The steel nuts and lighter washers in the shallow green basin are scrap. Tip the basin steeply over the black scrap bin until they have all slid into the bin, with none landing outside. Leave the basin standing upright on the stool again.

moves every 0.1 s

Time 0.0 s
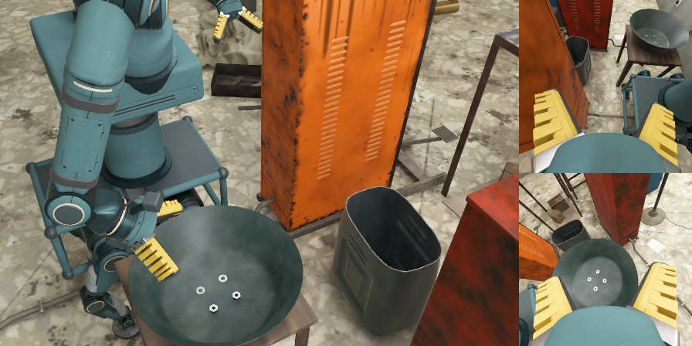C543 R463679396574566510505509401087e455568408 L485685584533565431409503459087e427588651

hold
R496503504498499500500
R491507511495496500497
R485512518492494500500
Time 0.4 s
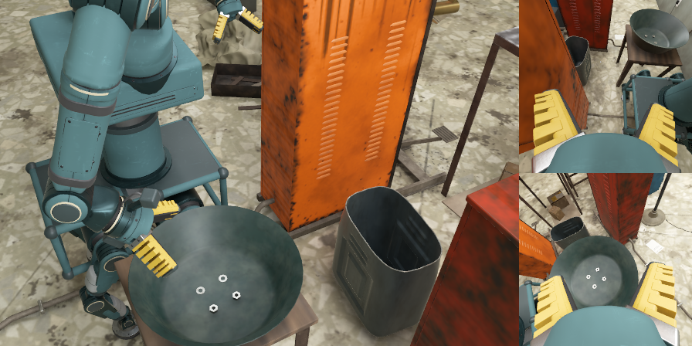C543 R460681399574567509509504400084e454569407 L485685584533565431409503459087e427588651

R480515523490492501500
R477518527488490501500
R477518527487489500495e495521490
R478519526488489501500e498524490
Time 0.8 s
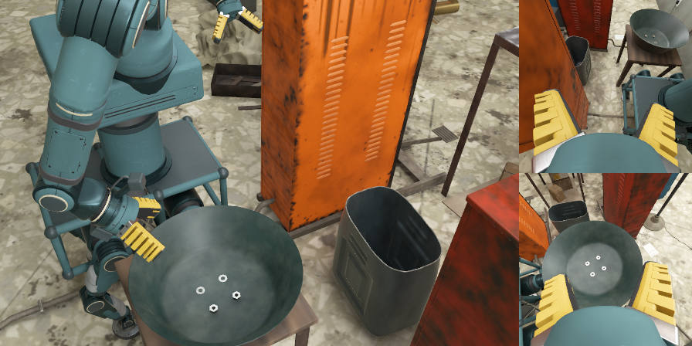C543 R451688410572569507523486404080e450577404 L484685584533565431409503459087e427588651

R480519526488488501497e494523490
R480519527487487501500e491524490
R480520526487487502496e497529491
R482521526487487502500e499533492
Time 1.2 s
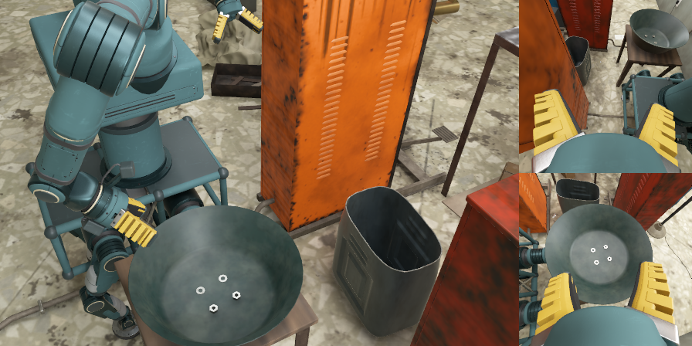C543 R443696420570571507539471412074e448588399 L484685584533564431409503459087e427588651

R484522526488486502497
R484523528488487502500
R485525529488487502496e497539494
R487526527487488502500e500544496
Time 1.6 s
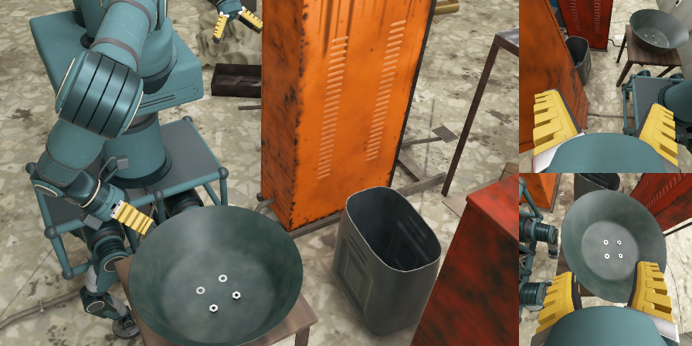C543 R436707434566575507557456431069e445603397 L484685584533564431409503459087e427587651

R489528525485490503496e494543498 Le500501500
R491528522484492504500
R496526517484493504496e494536502
R500524512484495504500e500536504
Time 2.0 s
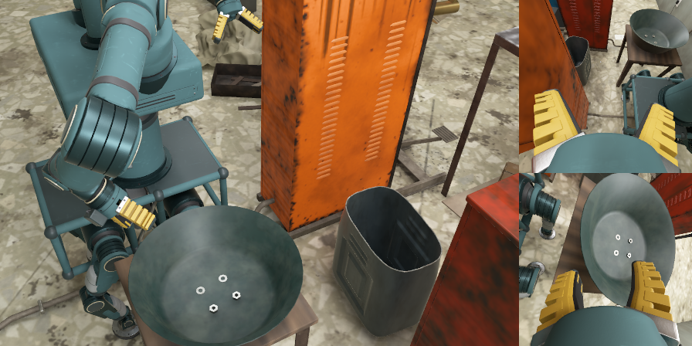C543 R433719442562579496567445450064e442621397 L485685584533565431409503459087e427588651

R502519507486496504497e501527504
R503514503489497503500
R504510501492498503500
R503506500495499502500
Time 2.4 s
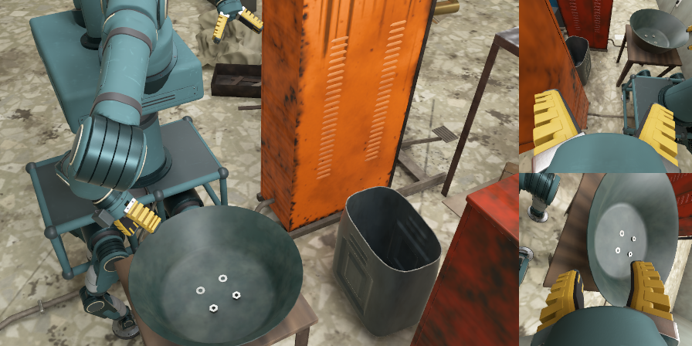C543 R434725444558580487571442461062e443630398 L485685584533565431409503459087e427588651

hold
hold
R500501500
R498510501
R498520502
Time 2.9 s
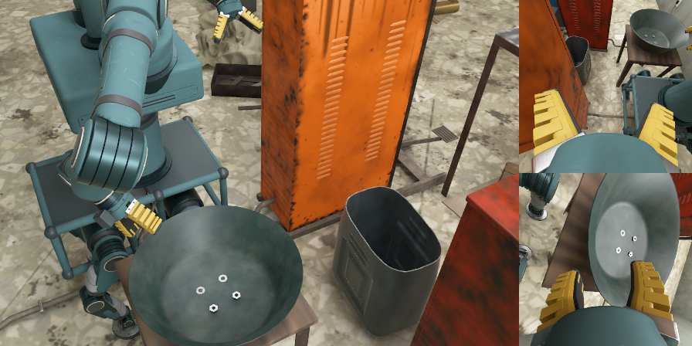C543 R434727444558580486571441462062e442632398 L485685584533564431409503459087e427588651

R503529500
R509535496
R513533494
R513526494
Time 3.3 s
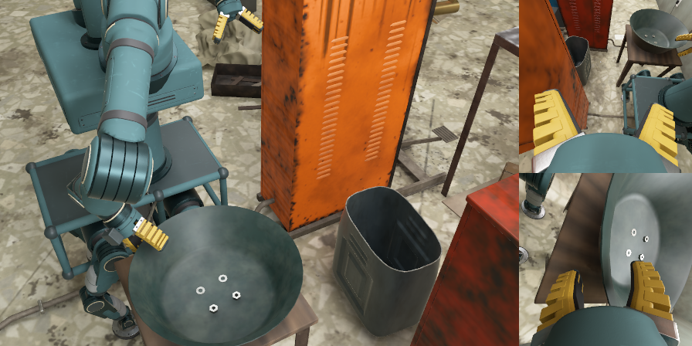C543 R437740443559580486571441462062e444642401 L485685584533565431409503459087e427588651

R511519495
R508514496
R504508498
hold
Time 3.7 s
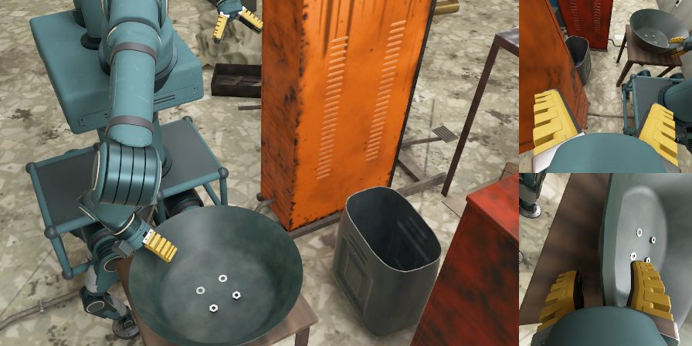C543 R440747441558580486571441461062e446645403 L485685584533565431409503459087e427588651

R501500500500500500460
R501500500500500500460
R500500500500500500460
hold
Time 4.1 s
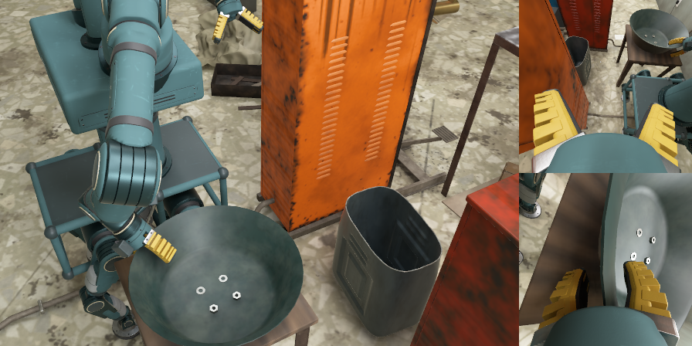C543 R441747441558580486571441461037e446645403 L485685584533564431409503459087e427588651

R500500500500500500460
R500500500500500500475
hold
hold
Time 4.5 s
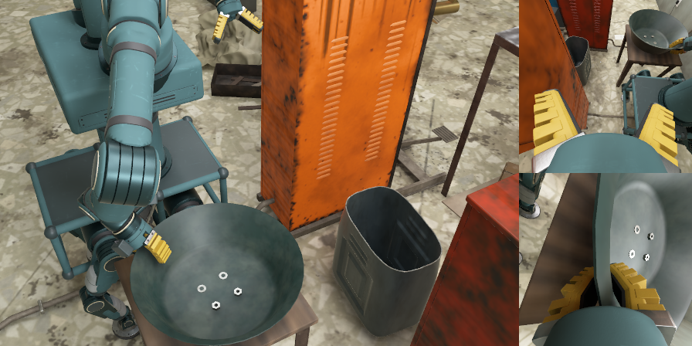C543 R441746441559580486571441461003e446645402 L485685584533564431409503459087e427588651

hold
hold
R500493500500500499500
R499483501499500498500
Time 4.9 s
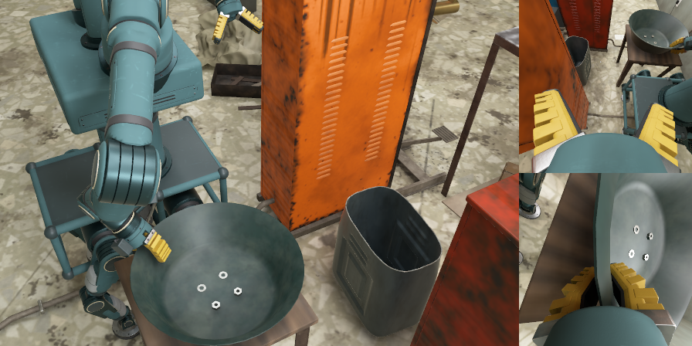C543 R441744441559579486570441461002e446644402 L485685584533565431409503459087e427588651

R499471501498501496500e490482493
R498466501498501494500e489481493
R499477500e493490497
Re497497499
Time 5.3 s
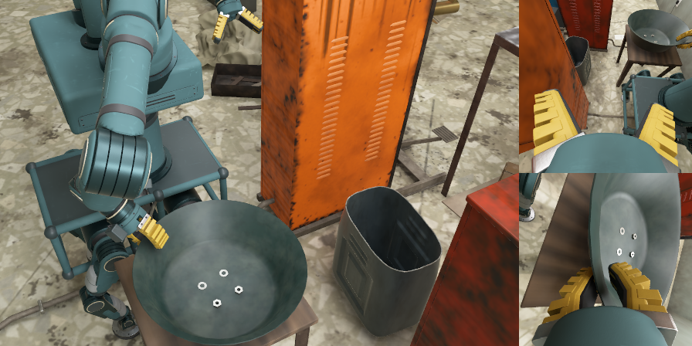C543 R440734441562576484567437462012e444637400 L485685584533564431409503459087e427588651

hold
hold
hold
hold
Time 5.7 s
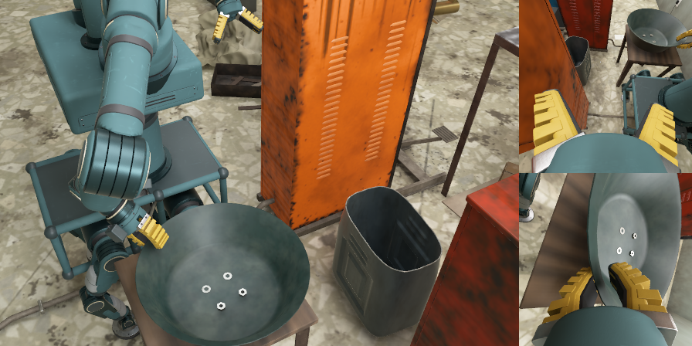C543 R440734441563576483567436462012e443637400 L485685584533564431409503459087e427588651

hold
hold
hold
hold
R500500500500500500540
